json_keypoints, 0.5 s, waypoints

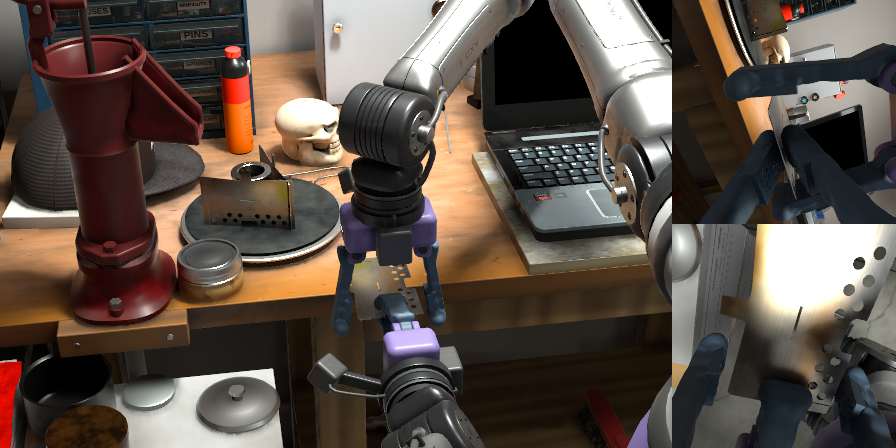R 300 -342 55, 0 0 -100, -100 0 0, 81. L 298 -335 62, 1 -100 0, 1 0 100, 0. Camera 450 561 701, -10 -86 -51, -99 13 -3
{"right": {"points": [299.8, -341.5, 175.3, 349.9, -342.0, 55.3, 249.4, -341.7, 55.4]}, "left": {"points": [297.4, -214.7, 62.4, 298.3, -334.7, 72.3, 298.2, -334.7, 52.3]}}

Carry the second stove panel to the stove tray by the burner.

{"right": {"points": [299.5, -341.5, 188.0, 332.1, -342.0, 68.0, 267.1, -341.8, 68.0]}, "left": {"points": [297.4, -214.6, 62.0, 298.1, -334.5, 72.6, 298.2, -334.6, 52.4]}}
